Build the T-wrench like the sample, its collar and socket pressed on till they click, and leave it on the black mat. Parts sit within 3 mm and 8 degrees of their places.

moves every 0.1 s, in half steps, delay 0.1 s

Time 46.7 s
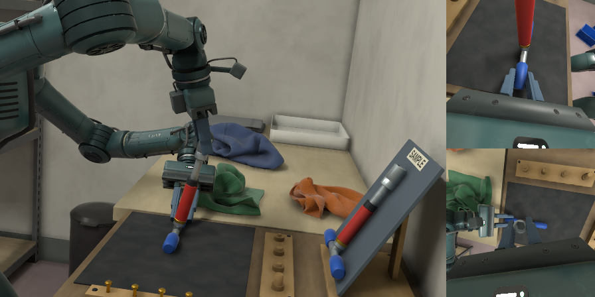C513 R496559498525596516528509404023e460500418 L487600513495567426400500507023e426582589

R496524499
R494526499
R496526499
R494530499
R496532499
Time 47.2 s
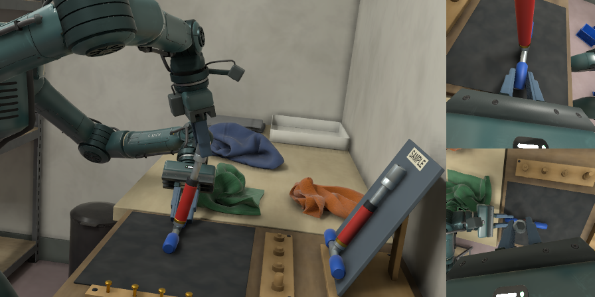C513 R496560498525595516528508404023e460500418 L487600513495567426400501507023e426582589

hold
hold
R500516498
R502504500e499496506
R502498500
hold
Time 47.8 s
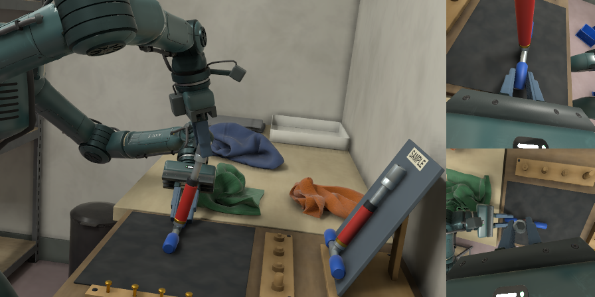C513 R496560498524596515528508404023e460500418 L487600513495567426400500507023e426583590

R500496500
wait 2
R500498500500500500529
R498502498
R483510495499504496500
R468522493498508488500
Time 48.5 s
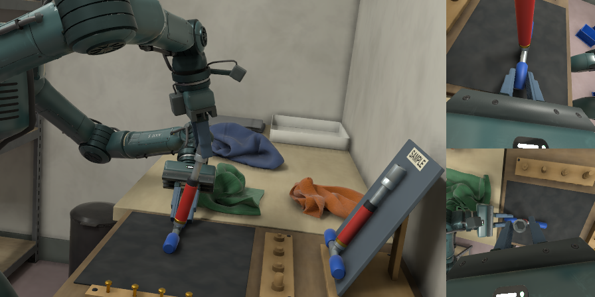C513 R496560498524596515528508404038e460500418 L487600513495567426400500507023e426583590

R458534493499512482500
R455544495498518478500
R464550500498520474500
R479550506499522470500
R495550505499522470500
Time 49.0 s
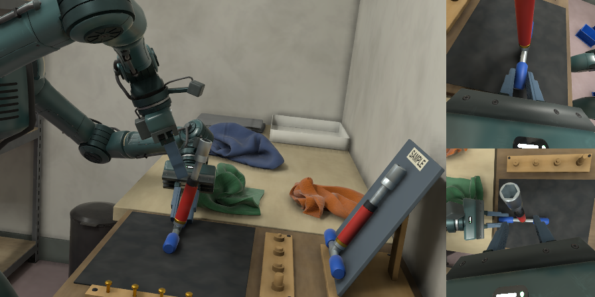C513 R485571497545589508514502401052e458496420 L487600513495567426400500507023e426583589

R509548503499522472500
R516546501499522472500e517516566
R520542501498520474500e515520566
R518534501498516478500e513522555
R512524502499512484500
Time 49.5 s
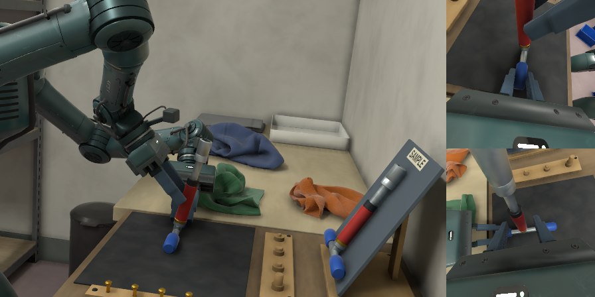C513 R489584498568573496495499400052e463499438 L487600513495567426400500507023e426583589

R506512501
R502502500500502498500
hold
hold
R500500500500500500460
R500500500500500500460
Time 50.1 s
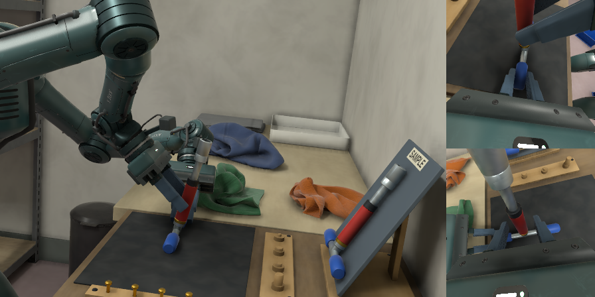C513 R490586498572570493491500400052e464502443 L487600513495567426400500507023e426582589

R500500500500500500460
R500500500500500500461
hold
hold
hold
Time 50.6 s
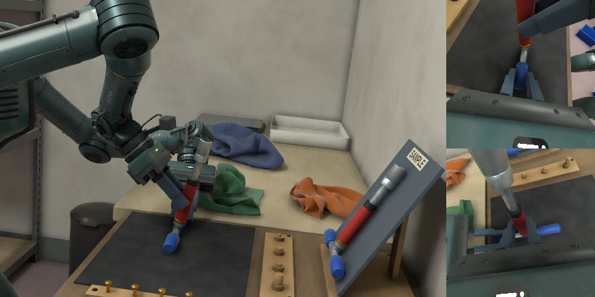C513 R490586498572569493491500400023e464502443 L487600513495567426400500507023e426582589

hold
L500500500500500500521
hold
hold
hold
hold
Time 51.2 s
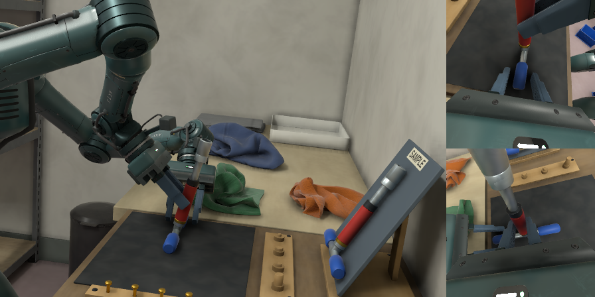C513 R490586498572569493491500400023e464502443 L487600513495567426400500507044e426582589

hold
R502500500501500506500 L501492508
R504498499502500514500 L502478522
R508496499502500522500 L504466538e501488516
R508496497503500528500 L504456550e499484520
R506496497503500532500 L503452558
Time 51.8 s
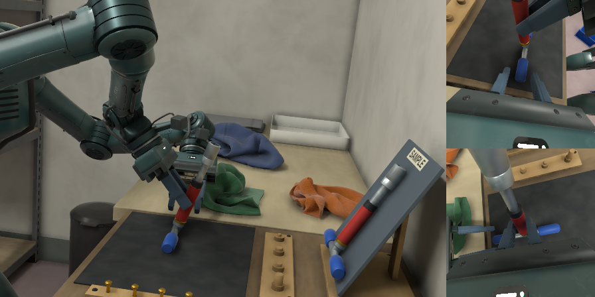C513 R491586497562579494491499400023e464502439 L487595519495567426400500507044e426581592

R501498496503500534500 L504456562
R499502494503502532500 L505464556
R495500495503502532500 L503472544
R493500493505500534500 L503482528
R490504491505500534500
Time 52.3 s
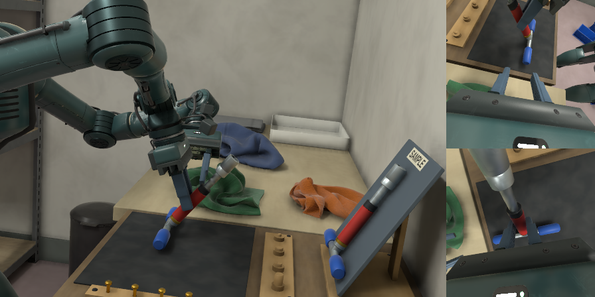C513 R491587496533594496490499400023e465505430 L488584533495567426400500507044e425575599

R490510491503502534500
R489512492502502534500 L500500500
R487512492503502532500
R487514492503502532500
R487516492503500534500
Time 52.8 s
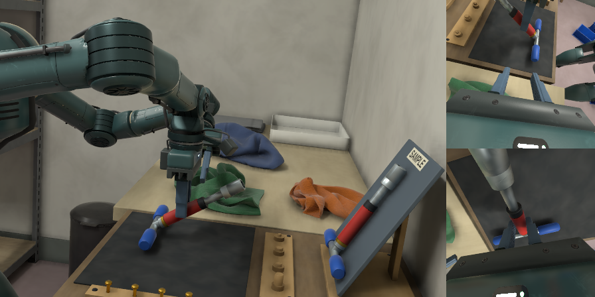C513 R488591493500600499489499401023e466513425 L488584534495567426400500507044e425574599

R487518492503500534500
R487520494503502534500
R489520496503502534500
R489522496503502534500
R493522495505500532500
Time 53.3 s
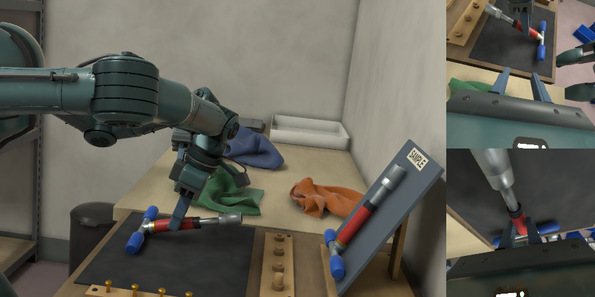C513 R484597492467594503488499401023e469524425 L488584534495567426400500507044e425574599

R496520499504500526500
R496516501502500522500
R498510500502500514500
hold
R500500498500500500500
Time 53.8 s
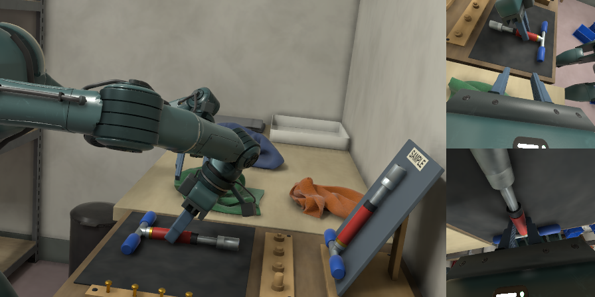C513 R483601491449586506488500401023e470533429 L488584534495567426400500507044e425574599

hold
hold
R500502500498500500519
R500498500
R500482500
R500462498
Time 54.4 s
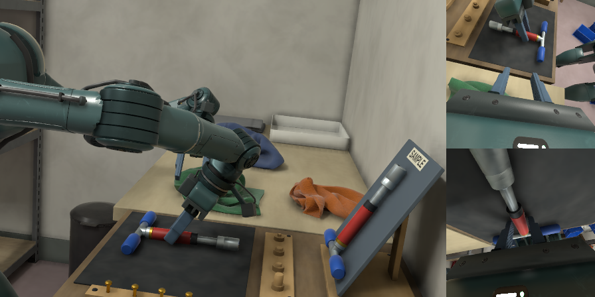C513 R483601491448586505488499401036e470533430 L488584534495567426400500507044e425574599

R499442494e496462487
R498428486
R496424474
R497428466
R497440468
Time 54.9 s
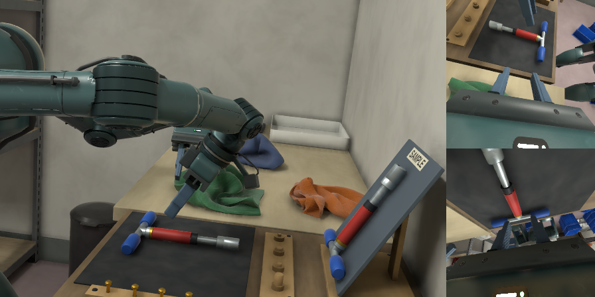C513 R483585488449586505488499401042e468524425 L488584534495567426400500507044e425574599

R496456474
R498476486
hold
hold
hold
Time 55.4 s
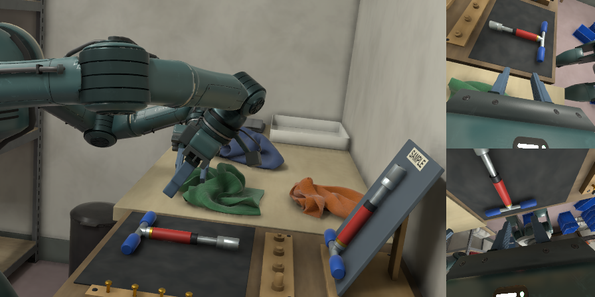C513 R482575482449586505488499401042e466519419 L488584534495567426400500507044e425574599

R500500500
hold
hold
hold
hold
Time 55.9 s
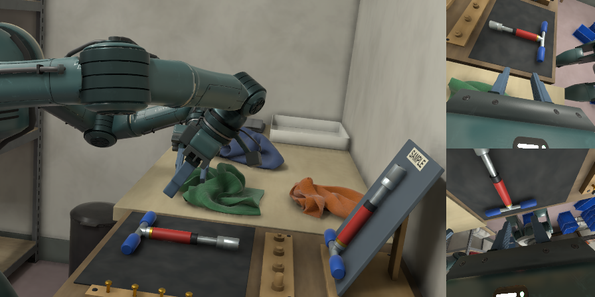C513 R482575482449586505488499401042e466519419 L488584534495567426400500507044e425574599

hold
hold
hold
hold
hold
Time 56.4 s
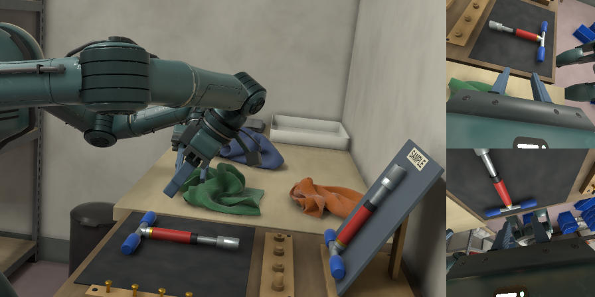C513 R482575482449586505488499401042e466519419 L488584534495567426400500507044e425574599

done
